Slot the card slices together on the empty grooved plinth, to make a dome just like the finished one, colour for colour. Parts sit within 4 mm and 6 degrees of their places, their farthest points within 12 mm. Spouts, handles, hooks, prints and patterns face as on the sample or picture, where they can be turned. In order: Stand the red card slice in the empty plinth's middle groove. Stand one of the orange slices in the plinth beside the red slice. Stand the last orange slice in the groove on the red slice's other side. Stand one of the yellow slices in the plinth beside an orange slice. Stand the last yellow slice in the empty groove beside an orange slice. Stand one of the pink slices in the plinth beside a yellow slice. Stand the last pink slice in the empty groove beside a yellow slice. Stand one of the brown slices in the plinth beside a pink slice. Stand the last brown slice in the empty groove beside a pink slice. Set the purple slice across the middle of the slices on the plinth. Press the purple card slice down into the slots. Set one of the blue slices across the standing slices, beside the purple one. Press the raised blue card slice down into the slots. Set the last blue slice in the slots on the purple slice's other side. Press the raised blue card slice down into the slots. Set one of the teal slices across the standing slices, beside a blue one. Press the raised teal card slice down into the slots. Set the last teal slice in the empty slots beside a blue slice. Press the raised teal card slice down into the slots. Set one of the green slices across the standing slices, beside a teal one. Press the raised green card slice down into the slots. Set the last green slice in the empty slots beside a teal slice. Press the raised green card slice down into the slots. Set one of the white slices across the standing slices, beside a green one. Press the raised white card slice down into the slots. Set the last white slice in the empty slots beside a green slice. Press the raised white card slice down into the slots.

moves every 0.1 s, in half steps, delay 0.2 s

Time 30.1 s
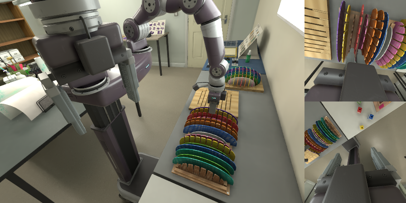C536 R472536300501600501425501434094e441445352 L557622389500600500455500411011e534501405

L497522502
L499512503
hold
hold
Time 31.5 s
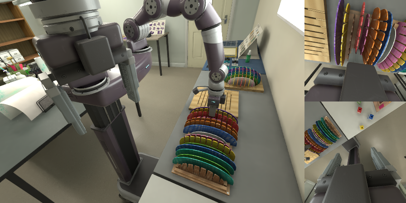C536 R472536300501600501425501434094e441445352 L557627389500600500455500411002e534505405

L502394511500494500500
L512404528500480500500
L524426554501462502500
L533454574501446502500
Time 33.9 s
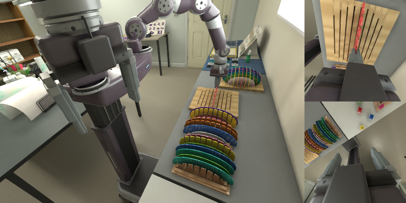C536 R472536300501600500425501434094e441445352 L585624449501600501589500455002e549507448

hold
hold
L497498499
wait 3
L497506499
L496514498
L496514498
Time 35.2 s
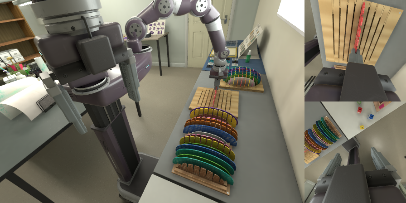C536 R472536300501600500425501434094e441445352 L585626448501600501589500454002e549509447

L499512503
L499512503
L498510501
L498508501
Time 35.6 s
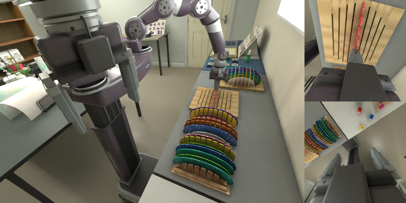C536 R472536300501600500425501434094e441445352 L585628449501600501589500454002e549511447

hold
hold
hold
L497506499502500499510
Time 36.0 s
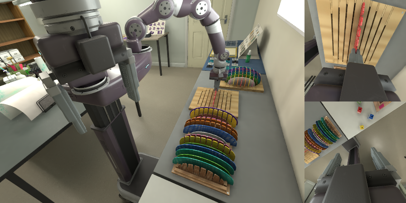C536 R472536300501600500425501434094e441445352 L585629449501600500589500455002e550512448

L497506499502500499508
hold
hold
L497486502
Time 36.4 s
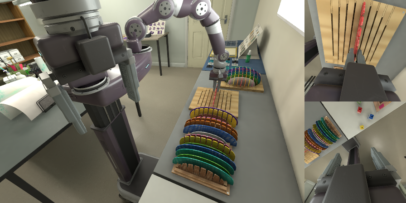C536 R472536300501600501425501434094e441445352 L585630449501600501589500455012e550513447

L497470502
L497444499
L497414495500502500500
L488410475500516500500
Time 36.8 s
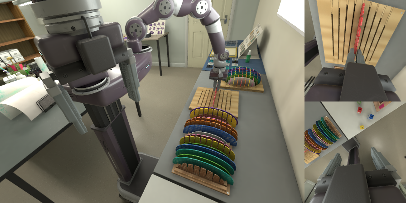C536 R472536300501600500425501434094e441445352 L585628449501600501589500455010e549510447

L472428444501538502500
L460456419499554503500
L452480404499562503500
L452496400499564503500
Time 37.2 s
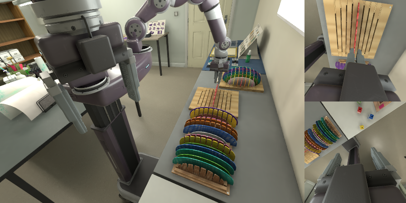C536 R472536300501600500425501434094e441445352 L583613445502600501585499448010e545495443

L453500401499564503500
L450500401498566501500
L450498401498566501500
L450498401498566501500
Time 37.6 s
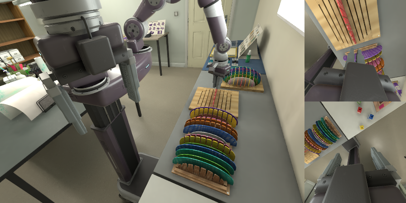C536 R472536300500600500425501434094e441445352 L573609423501600501550501413010e540491430

L451498403498564501500
L450500401499566503500
L452500400499566503500
L455508408498560501500
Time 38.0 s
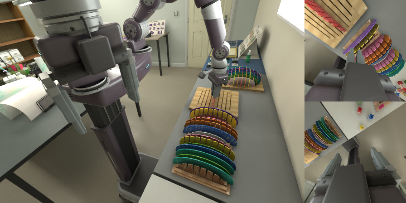C536 R472536300501600500425501434094e441445352 L563609402501600501505501400010e534490416

L461522420498552501500
L470538445498538501500
L485548474498518501500
L494554492498506501500
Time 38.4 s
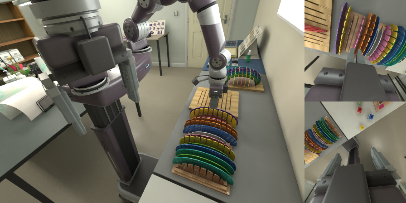C536 R472536300501600500425501434094e441445352 L555610385501600501467501406010e528493403

L500554500
L499550503
L498542504
L498528501
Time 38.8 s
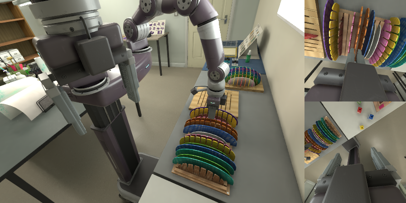C536 R472536300501600501425501434094e441445352 L553621379500600501455501411010e529503399

L498512501
L498502501
hold
hold
